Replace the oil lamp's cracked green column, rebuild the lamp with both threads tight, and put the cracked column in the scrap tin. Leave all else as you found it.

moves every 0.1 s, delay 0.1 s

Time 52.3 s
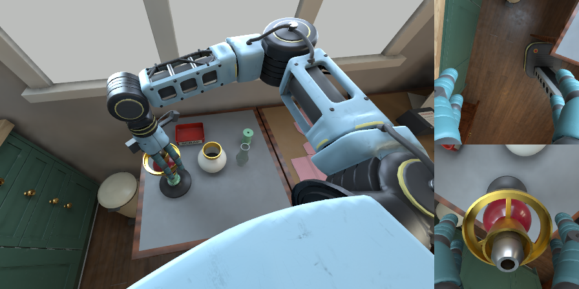C555 R458605312500600500567500426112t518434632i519566632m481566631r481434632e531541332 L370541233500600500588500548111t519566631i519434631m481434631r481566631e410506171 E472556

R502499499500573500500
R502500499500573500500e497494498
R501500499500573500500
R501500500500573500500
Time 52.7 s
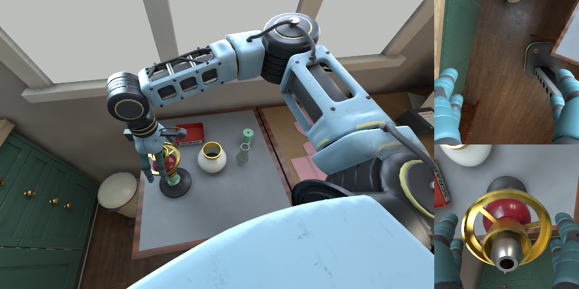C555 R458605311500600500492500400112t518434632i519566631m481566631r481434632e531539332 L370541233500600500588500548111t519566631i519434631m481434631r481566631e410505171 E472556

R501499500500573500500e500494499
R502500500500574500500
R502500500500574500500e498492498
R502499499500573500500
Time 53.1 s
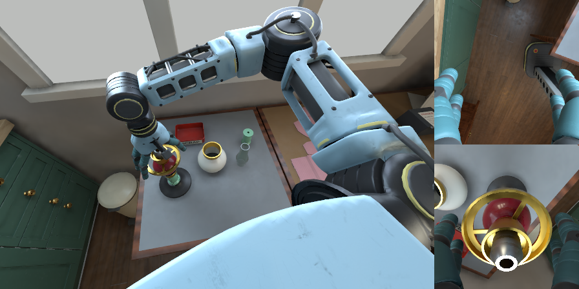C555 R458605312500600500421500438112t518434632i519566631m481566631r481434632e531537332 L370541233500600500588500548111t519566631i519434631m481434631r481566631e410505171 E472556

R501499499500573500500
R501500499500573500500e499493498
R501500500500573501500
R501499500500573501500
